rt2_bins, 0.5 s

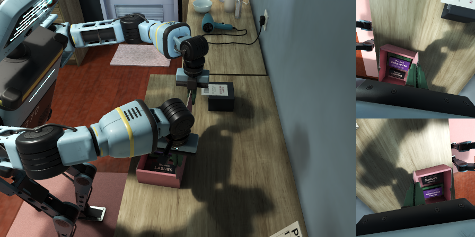R 631 -144 188, -3 9 -100, -100 3 3, 2. L 635 137 189, -3 -9 -100, 100 5 -3, 2. Base. Camera 746 -685 914, -14 70 -70, 99 17 -3

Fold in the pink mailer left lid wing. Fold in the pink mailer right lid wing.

0 116 130 128 129 122 62 254 116 126 128 128 122 192 255 128 128 128
